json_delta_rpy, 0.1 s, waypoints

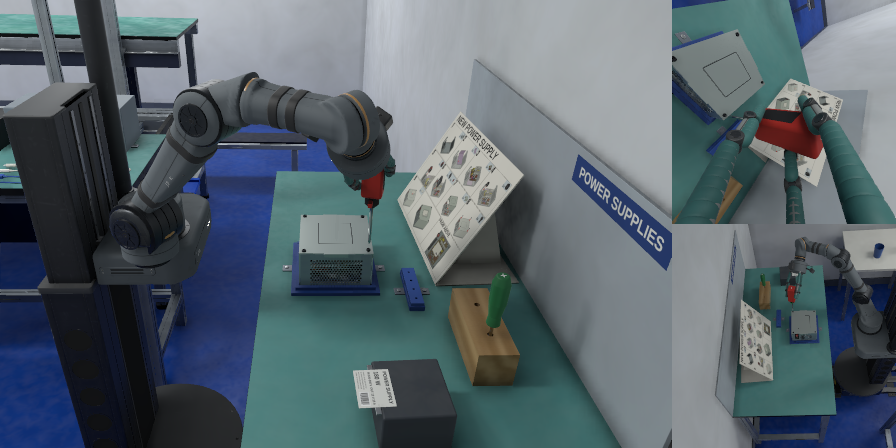R 521 -96 274, 22 78 -58, -36 62 70, 59. Base. Camera 400 -1067 688, 5 87 -48, 100 -4 3

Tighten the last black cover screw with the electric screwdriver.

{"arm": {"position": {"x": 0.0, "y": 0.0, "z": -10.0}, "rotation": {"roll": 0.0, "pitch": -0.1, "yaw": 0.0}, "grip": 0.39}}
